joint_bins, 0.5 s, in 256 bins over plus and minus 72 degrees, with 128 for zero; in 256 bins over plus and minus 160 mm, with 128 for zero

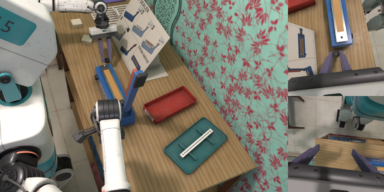R joints 118 54 -85 129 -59 100 -101, 298 -195 206, 0 0 -100, 0 100 0, 128. L joints 111 71 -116 83 -61 81 -81, 462 402 73, 1 -37 -93, -100 -3 0, 26. Torso joints 302. Base. Camera 183 -594 1028, 30 57 -76, 93 -36 10

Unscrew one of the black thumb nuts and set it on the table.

128 128 128 128 128 128 128 255 120 126 122 126 130 116 122 1 128 128 128 128
